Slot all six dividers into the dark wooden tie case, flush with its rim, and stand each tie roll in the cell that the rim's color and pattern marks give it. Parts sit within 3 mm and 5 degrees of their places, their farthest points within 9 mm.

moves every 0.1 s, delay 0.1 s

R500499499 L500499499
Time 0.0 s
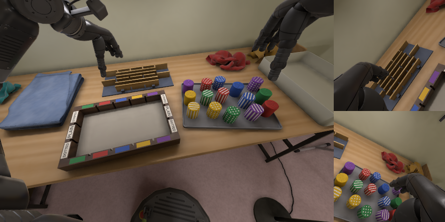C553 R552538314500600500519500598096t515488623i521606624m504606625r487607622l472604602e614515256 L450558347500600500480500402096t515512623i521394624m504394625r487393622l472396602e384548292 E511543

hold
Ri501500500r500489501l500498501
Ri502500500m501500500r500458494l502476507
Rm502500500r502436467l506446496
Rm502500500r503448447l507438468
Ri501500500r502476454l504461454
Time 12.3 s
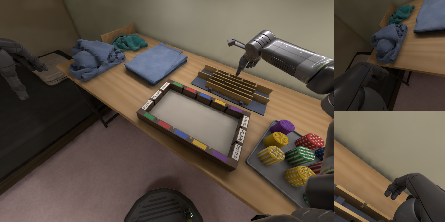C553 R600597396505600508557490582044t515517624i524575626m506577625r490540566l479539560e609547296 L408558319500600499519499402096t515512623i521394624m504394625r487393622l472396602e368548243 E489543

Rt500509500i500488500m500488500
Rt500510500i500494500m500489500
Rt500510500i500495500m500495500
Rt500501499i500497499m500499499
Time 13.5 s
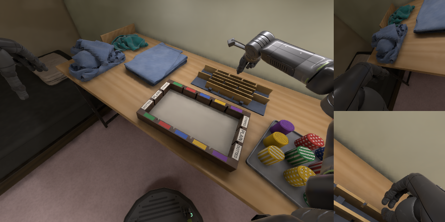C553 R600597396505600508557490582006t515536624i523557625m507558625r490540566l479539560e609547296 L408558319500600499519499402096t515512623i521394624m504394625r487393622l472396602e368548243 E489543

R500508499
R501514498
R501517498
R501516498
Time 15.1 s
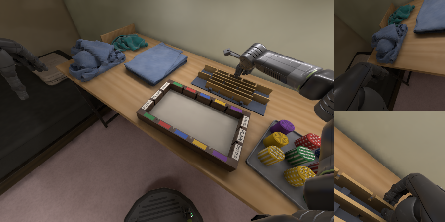C553 R601608396506600508556490582001t515538624i523554625m506554625r490540563l479539557e609551297 L408558319500600499519499402096t515512623i521394624m504394625r487393622l472396602e368548243 E489543

R500490499m500493497
R500480499r500500497l500500498e501491498
R500466499r500500497l500500498e501486498
R498457497e501483498
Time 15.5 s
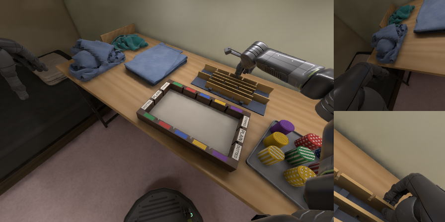C553 R601603396506600508557490582001t515538624i523554625m507554625r490540560l479540554e609548296 L408558319500600499519499402096t515512623i521394624m504394625r487393622l472396602e368548243 E489543

R491451491r500501497l500501498
R482454483500499500500
R470469473
R462485464
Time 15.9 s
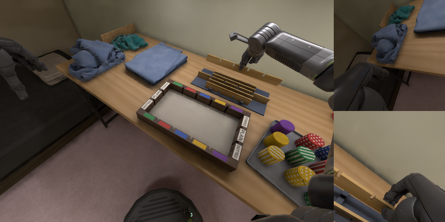C553 R598588393506599508556490582001t515538624i523554625m507554625r490541557l479541552e611543294 L408558319500600499519499402096t515512623i521394624m504394625r487393622l472396602e368548243 E489543

R456497459499499500500r499501499l500501499e508496491
R455499458
R454500458499499500500
R455500458499499500500r500502499
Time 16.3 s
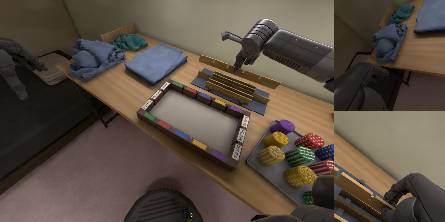C553 R581585377506599508555490583001t515538624i523554625m507554625r490542556l478542551e614542291 L408558319500600499519499402096t515512623i521394624m504394625r487393622l472396602e368548243 E489543

R455500458
R455500458499499501500e492494507
R454501459499499501500
R454500458
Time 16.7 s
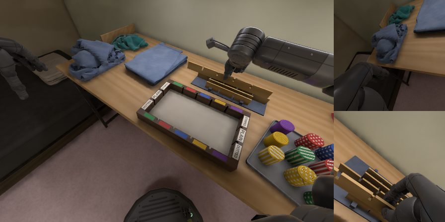C553 R564585362506600508554490583001t515538624i523554625m507554625r490543556l478542551e613540292 L408558319500600499519499402096t515512623i521394624m504394625r487393622l472396602e368548243 E489543

R455501458498499500500
R455502459
R457507461499499500500e476494520
R460511464499499501500
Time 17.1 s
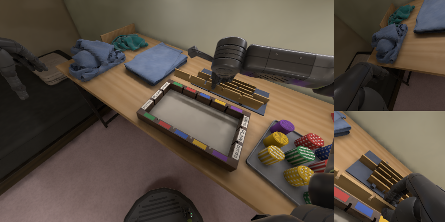C553 R549585349506600507553491584001t515538624i523554625m507554625r490543556l478542551e608539297 L408558319500600499519499402096t515512623i521394624m504394625r487393622l472396602e368548243 E489543

R471514472e478495515
R481514482e485494510
R493509491
R498504496
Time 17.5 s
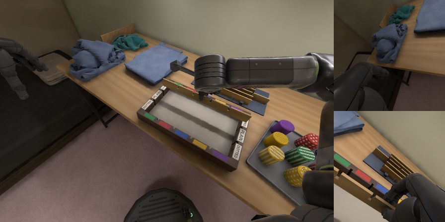C553 R537591338505600507553491585001t515538624i523554625m507554625r490543556l478542551e600538303 L408558319500600500519499402096t515512623i521394624m504394625r487393622l472396602e368548243 E489543

hold
hold
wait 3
R501499500
hold
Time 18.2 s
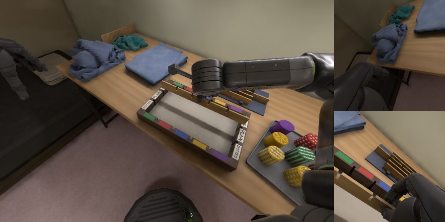C553 R537592337505600506553492585001t515538624i523554625m507554625r490543556l478542551e599537303 L408558319500600499519499402096t515512623i521394624m504394625r487393622l472396602e368548243 E489543

hold
hold
R501504498501500499500
R502509497
R502511497501500499500
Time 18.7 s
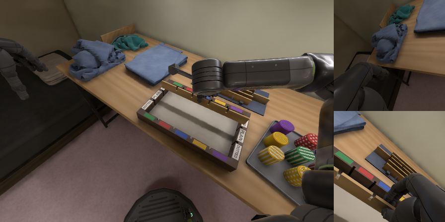C553 R537593337506600507553491585001t515538624i523554625m507554625r490543556l478542551e599538304 L408558319500600500519499402096t515512623i521394624m504394625r487393622l472396602e368548243 E489543

R501509498
R501508499
R500508499501500500500
R500507499
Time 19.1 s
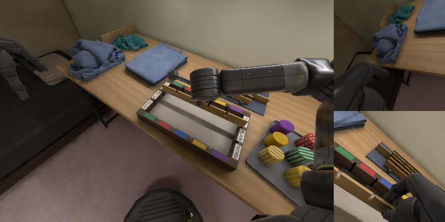C553 R537597337506600508553490584001t515538624i523554625m507554625r490543556l478542551e599540304 L408558319500600499519499402096t515512623i521394624m504394625r487393622l472396602e368548243 E489543

R500506499
R501504499
hold
hold
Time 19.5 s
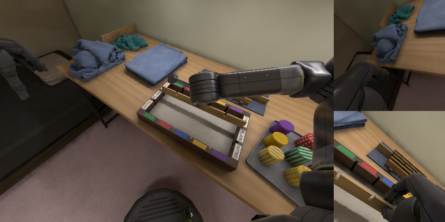C553 R537599337506599509553489584001t515539624i523554625m507554625r490543556l478542551e598541305 L408558319500600500519500402096t515512623i521394624m504394625r487393622l472396602e368548243 E489543

R501506499
R501509499
R501511499m499492496
R501512499
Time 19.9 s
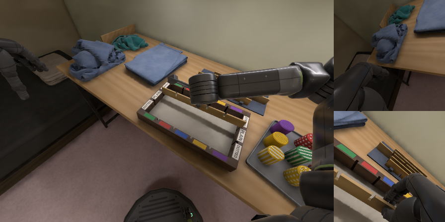C553 R537600337506599509553490584001t515539624i523554625m507554625r490543556l478542551e598542305 L408558319500600500519499402096t515512623i521394624m504394625r487393622l472396602e368548243 E489543

R501513499500500501500
R501514499e500504501
R501514499501500501500
R501513499
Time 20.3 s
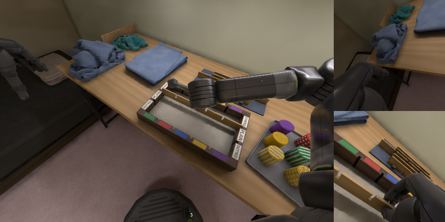C553 R537604337505599509553490584001t515539624i523554625m506554625r490543556l478542551e598543305 L408558319500600499519499402096t515512623i521394624m504394625r487393622l472396602e368548243 E489543

hold
R502506498
hold
hold
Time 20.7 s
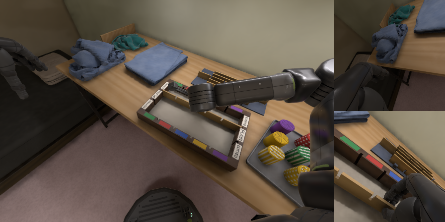C553 R537607337505599510553489584001t515539624i523554625m506554625r490543556l478542551e598544305 L408558319500600500519499402096t515512623i521394624m504394625r487393622l472396602e368548243 E489543

R501502499
Rt501507498i499496499m500496498
Rt500501500i500499500m500499500
Rt500499500i500501500m500501500
Rt500498500i500502500m500502500
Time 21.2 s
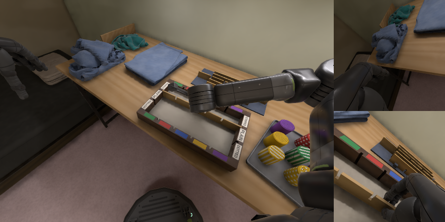C553 R537607337505599509553489584003t515537624i524555626m506555626r490543556l478542551e598544305 L408558319500600499519499402096t515512623i521394624m504394625r487393622l472396602e368548243 E489543

Rt500498500i500502500m500502500
Rt500498500i500503500m500503500
hold
Ri500503500m500503500r500498504l500499503
hold
